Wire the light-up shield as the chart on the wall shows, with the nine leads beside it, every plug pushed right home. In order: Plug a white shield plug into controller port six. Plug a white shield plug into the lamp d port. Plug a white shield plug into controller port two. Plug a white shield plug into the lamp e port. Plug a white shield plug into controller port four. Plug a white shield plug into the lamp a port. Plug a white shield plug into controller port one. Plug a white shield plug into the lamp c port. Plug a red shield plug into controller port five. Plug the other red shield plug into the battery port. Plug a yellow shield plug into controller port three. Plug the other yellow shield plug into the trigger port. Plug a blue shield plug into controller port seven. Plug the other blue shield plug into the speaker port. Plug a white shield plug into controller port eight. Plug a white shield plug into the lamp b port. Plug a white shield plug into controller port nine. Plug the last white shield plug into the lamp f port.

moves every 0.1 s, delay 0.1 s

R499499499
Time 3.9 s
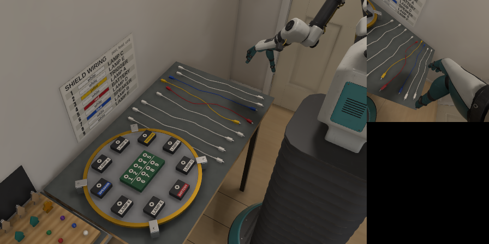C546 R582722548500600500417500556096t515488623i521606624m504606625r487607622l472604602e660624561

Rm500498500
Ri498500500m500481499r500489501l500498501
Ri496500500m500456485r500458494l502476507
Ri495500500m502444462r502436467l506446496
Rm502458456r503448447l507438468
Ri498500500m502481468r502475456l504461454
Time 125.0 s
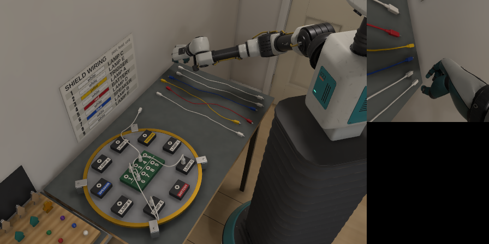C546 R498766615509582557401502511013t515527624i515566625m506544574r490540566l479539559e592706561

R510500513501507500500
R505499505
hold
hold
hold
hold
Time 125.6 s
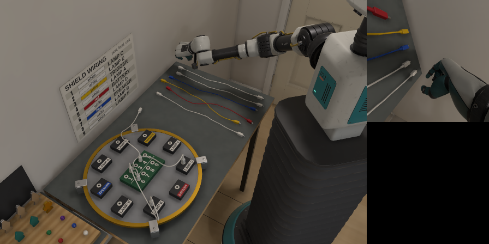C546 R502768622514581556403502522013t515527624i515566625m506544574r490540566l479539559e591706560

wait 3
B502502500
B506506500
B513513500
B521521500
R498497495 B529528500
B535534501
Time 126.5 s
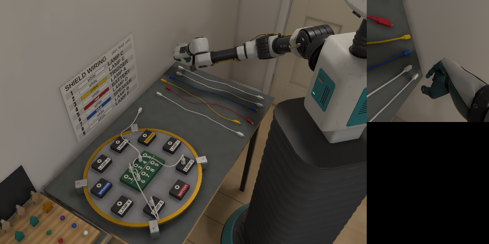C546 R499768617514582556402502522013t515527624i515566625m506544574r490540566l479539559e588706554

B540539501
B544543501
B548547500
B550549500
B553551501
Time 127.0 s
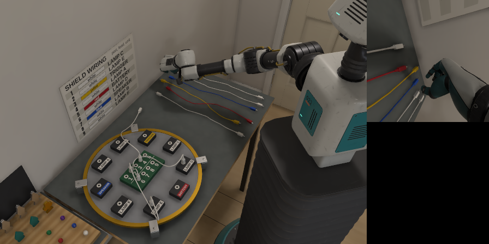C546 R483767591514581557402502522013t515527624i515566625m506544574r490540566l479539559e572706530

B552550501
B552551501
B548548501
B546545501
B542541500
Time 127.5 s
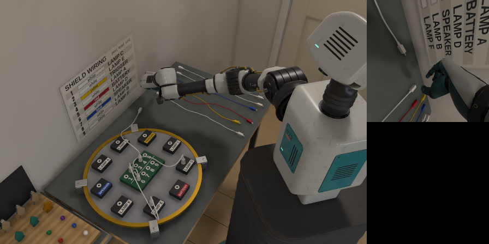C546 R462768560514581557402502522013t515527624i515566625m506544574r490540566l479539559e552706499

B537536500
B531530501
B524523501
B517516500
B509509500
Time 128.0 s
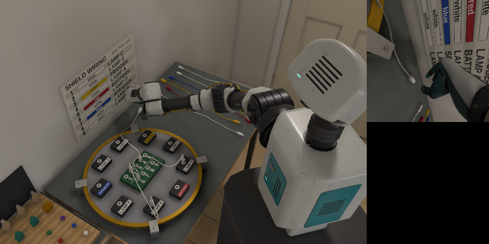C546 R448768538514581557402502521013t515527624i515566625m506544574r490540566l479539559e538706478

hold
hold
hold
hold
hold
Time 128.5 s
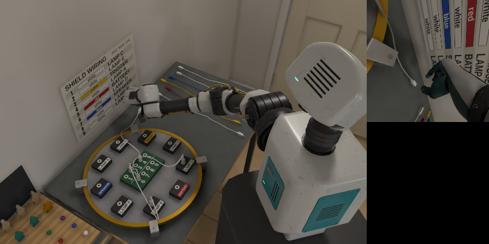C546 R447768536514581556402502521013t515527624i515566625m506544574r490540566l479539559e536706475

hold
hold
hold
R502497500
R503496500500501501500
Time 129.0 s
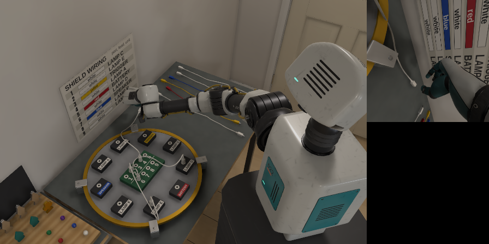C546 R447768536514581557402502521013t515527624i515566625m506544574r490540566l479539559e536706475

R504495500501501501500
R505495501501501501500
R505496501501501501500
R504496501
R503497499
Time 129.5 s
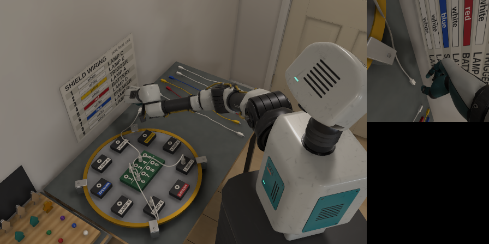C546 R448766537514581557403500523013t515527624i515566625m506544574r490540566l479539559e538705477

hold
hold
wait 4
R501501500501501500500
R501505502502501500500
R500514504503501500500
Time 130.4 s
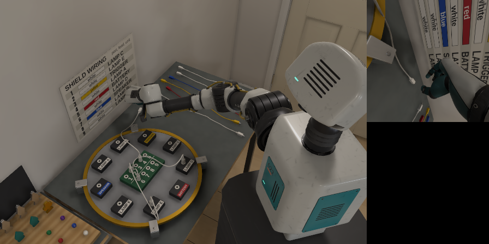C546 R449766537514581557403500523013t515527624i515566625m506544574r490540566l479539559e539704477

R500520505504501499500
R500525504505501499500
R499525502504501499500
R500521499
R500515498502500500500
